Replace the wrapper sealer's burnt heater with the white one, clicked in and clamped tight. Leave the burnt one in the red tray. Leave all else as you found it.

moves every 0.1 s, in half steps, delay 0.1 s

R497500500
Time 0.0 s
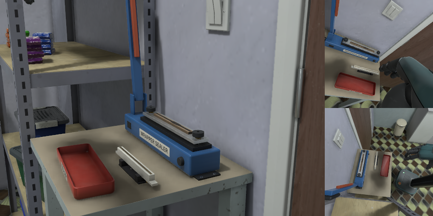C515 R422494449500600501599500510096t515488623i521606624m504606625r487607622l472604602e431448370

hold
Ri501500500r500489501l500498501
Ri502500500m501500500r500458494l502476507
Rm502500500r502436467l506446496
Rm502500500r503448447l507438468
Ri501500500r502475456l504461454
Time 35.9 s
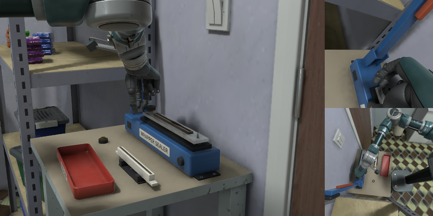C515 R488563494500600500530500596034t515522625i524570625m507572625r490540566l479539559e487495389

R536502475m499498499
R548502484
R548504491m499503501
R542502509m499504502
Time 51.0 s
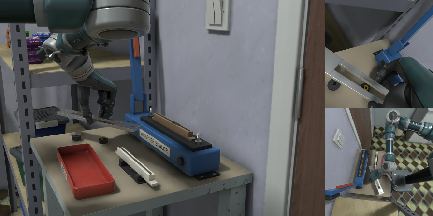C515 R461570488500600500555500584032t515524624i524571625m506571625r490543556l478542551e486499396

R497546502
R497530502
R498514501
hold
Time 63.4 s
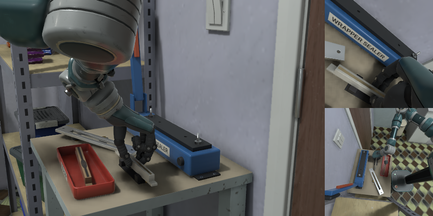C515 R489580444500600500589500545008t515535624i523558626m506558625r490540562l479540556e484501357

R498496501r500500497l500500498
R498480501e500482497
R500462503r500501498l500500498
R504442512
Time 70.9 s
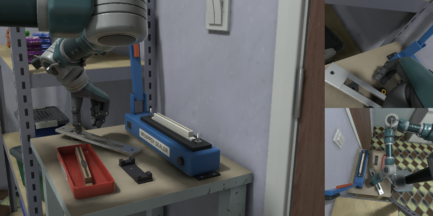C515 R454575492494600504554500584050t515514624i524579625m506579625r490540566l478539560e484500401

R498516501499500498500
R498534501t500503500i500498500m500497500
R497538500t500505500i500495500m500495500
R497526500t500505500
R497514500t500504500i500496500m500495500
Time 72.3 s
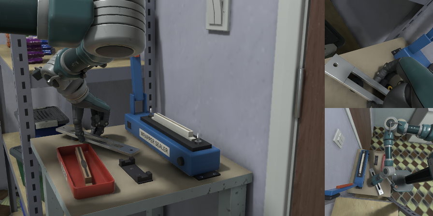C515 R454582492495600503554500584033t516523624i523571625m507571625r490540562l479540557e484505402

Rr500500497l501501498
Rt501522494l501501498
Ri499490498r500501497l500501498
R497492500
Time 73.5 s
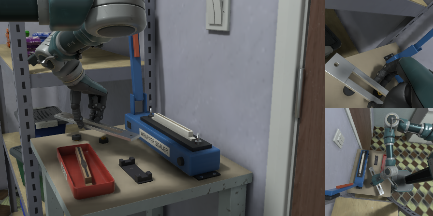C515 R454572492500600500554500584033t515523624i523570625m506571625r490542556l478542551e484497404

R497500500
hold
R497502500
hold
R498500501
hold
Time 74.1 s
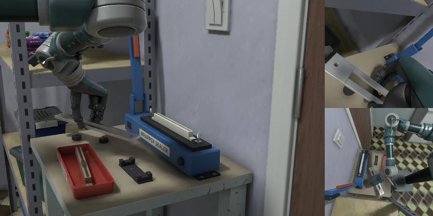C515 R454572492500600500554500584033t515523624i523570625m506571625r490542556l478542551e484498404

hold
R499472498499504498500
R505446496499510498500
R522428486499518498500
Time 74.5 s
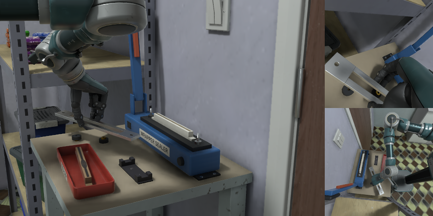C515 R455567491500600499557500582033t515523624i523570625m506571625r490542556l478542551e484494404

R543430470498524497500
R565444456496528498500
R579464448496528498500e508470444
R589484448495528496500
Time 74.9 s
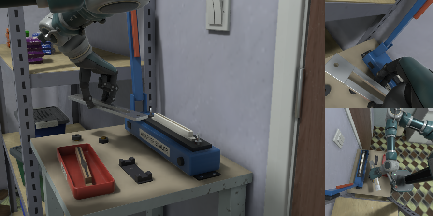C515 R467556483501600498571501571033t515523624i523570625m506571625r490542556l478542551e485487394

R594492455495528496500
R598496467495528496500
R602494479496528498500
R596498498496526498500
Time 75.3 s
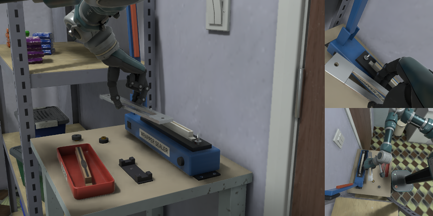C515 R488555476502600494583502555033t515523624i523570625m506571625r490542556l478542551e486486386

R588500514498524497500
R573506520498514497500
R559512518
R536520511
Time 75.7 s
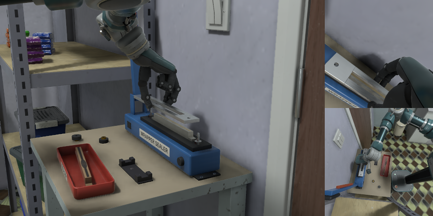C515 R504557478502600492589502546033t515523624i523570625m506571625r490542556l478542551e486487389

R518522507
R504514502
hold
hold
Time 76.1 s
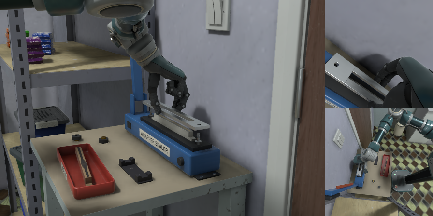C515 R507560479502600492589502546033t515523624i523570625m506571625r490542556l478542551e486489390

R497498500
hold
R498498501
R498496501
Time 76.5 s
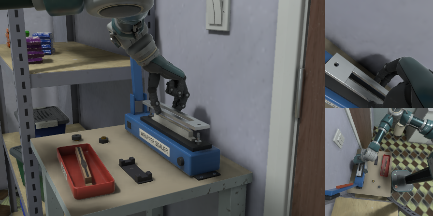C515 R507560479502600493589502546033t515523624i523570625m506571625r490542556l478542551e486489390

hold
hold
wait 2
R497502500
R497508500
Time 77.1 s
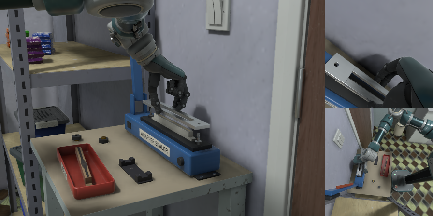C515 R507560479502600493589502546033t515523624i523570625m506571625r490542556l478542551e486489390

R496512498500502500500
R496510501
R496510501
R496510501
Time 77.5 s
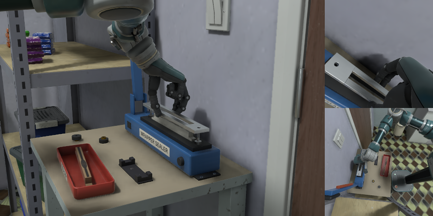C515 R507562479502600493589502545033t515523624i523570625m506571625r490542556l478542551e486490390

R497512500
R497510500
R497510500
R498510501
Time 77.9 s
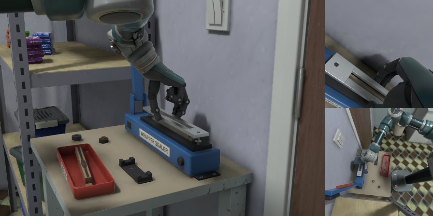C515 R507564479502600493589502545033t515523624i523570625m506571625r490542556l478542551e486492391

R498510501
R497510500
R496510501
R496508501
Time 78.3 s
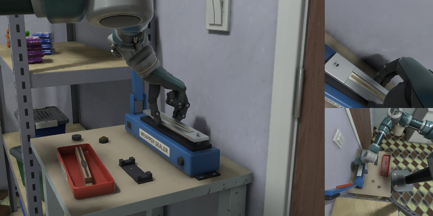C515 R507567479502600493589502545033t515523624i523570625m506571625r490542556l478542551e486493391

hold
hold
R497502500t501514497i500493498m500492497
Rt500503500i500498500m500498500
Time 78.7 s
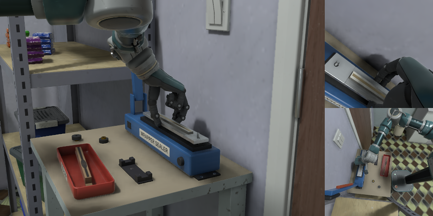C515 R507568479502600493589501545033t515523624i523570625m506570625r490542556l478542551e486494391

Rt500499500i500501500m500501500
Rt500499500i500502500m500502500
Rt500499500i500503500m500502500
Rt500498500i500503500m500503500
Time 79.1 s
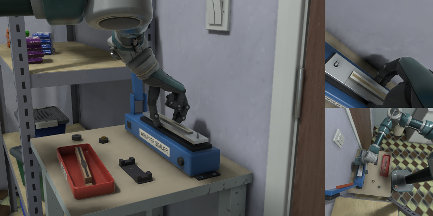C515 R507568479502600493589501545037t515520624i523572625m506572625r490542556l478542551e486494391

Rt500495500i500505500m500507500r500499502l500499501
Rm500508500l500498504
Rt500497500r500499506l500499503
R497492500t500505500i500496500m500496500r500499508l501498507
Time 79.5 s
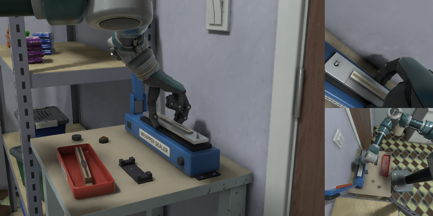C515 R507568479502600493589502545047t515516624i523577625m506579625r490541558l478540553e486494391

R496474501500498500500m500495500
R485458504500492500500m500495500l501499504
R461452512501482502500i501500500m500499500
R433460518501474502500t501508499i500497500m500496499r500500499l500501499
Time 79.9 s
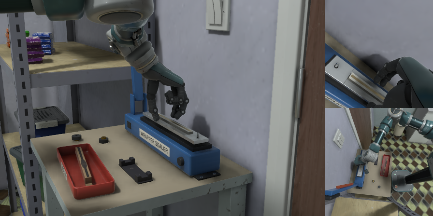C515 R505563479502600493587502549037t515521624i523573625m506574625r490540566l479539559e486492390

R410480523501470502500t500501500i501500500m500499500r500500501l500501500e498482507
R396496528503468500500t501509498i499495499m500495499r500500499l500500499
R393508530504466502500t500496500i500501500m500500501r500500501l500500501
R393514530502466503500i500501500
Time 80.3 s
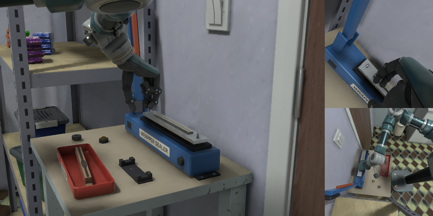C515 R487559484503600495575501566028t516527623i523570625m506571625r490540565l479539559e486488391

R394516529502466503500t499494501
R393516528502466503500
R393516528502466503500
R398520527502466503500
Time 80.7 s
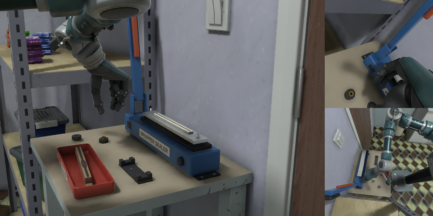C515 R463563491502600497554501584036t515521624i524572625m506572626r490540566l478539559e485491400

R406530525504468502500
R421538522504472502500
R442546516501476502500
R464546509501482502500
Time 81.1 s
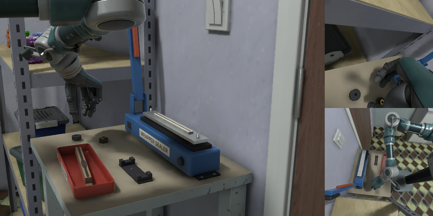C515 R447570496501600499536500593036t515521624i524572625m506572626r490540566l478539559e483496407

R481542504501488502500
R493530500501492502500
R497516500
R498504501
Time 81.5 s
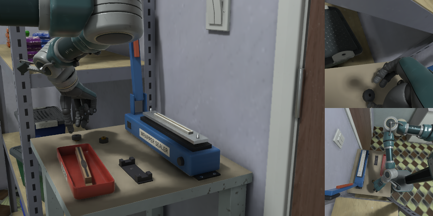C515 R445577496500600500530500596036t515521624i524572625m506572626r490540566l478539559e482501408

hold
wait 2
R496516498
R495532496t500503500i500498500m500496499
R495536496t500505500i500496500m500494499
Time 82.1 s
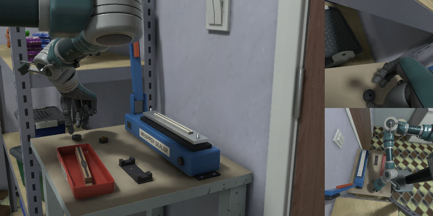C515 R445578497500600500530500595036t515521624i524572625m506572626r490540566l478539559e482502408

R497526500t500505500
R498516501t500504500i500496500m500496500
Rt500503500i500496500
R497500500t500499500i500499500m500501500
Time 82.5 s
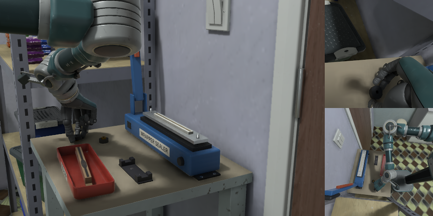C515 R445584496500600500530500595025t515527624i524568625m506566625r490540566l478539559e482506408

Rt500504499i500499500m500498499r500500499
Rt501510497i499497499m500495498r500500497l500500498
Rt501517495i499493498m500492497l501500497
Rt501516495i499492498m500492497r500500497
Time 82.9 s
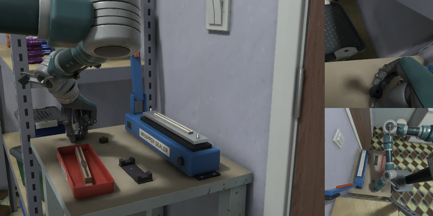C515 R445584496500600500530500595019t515531623i523566625m506564624r490540564l479539558e482506408

Rr500500497l501501497
Rt501514496r500500497
Rm500492497r500500497l500500498
Rr500500497l500500498
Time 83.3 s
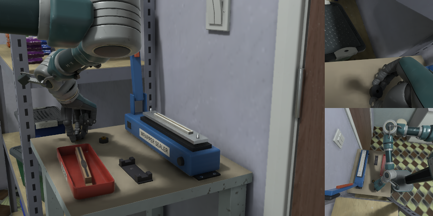C515 R445584496500600500530500595018t515531623i524565625m506564624r490540560l479540555e482506408

hold
R497496500r500501497l500501498
R497480500
R500460500
R510438503r499501499l500501499
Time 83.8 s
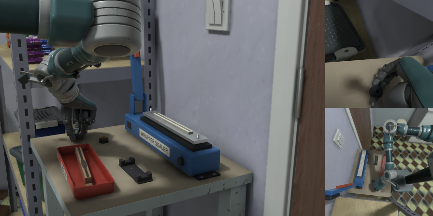C515 R445583496500600500530500595018t515531623i524565625m506564624r490541557l479541552e482505408

R524426502500498500500
R548424504
R572436506500498500500r500502499l500500499e508438467
R592452509500498500500e506452468
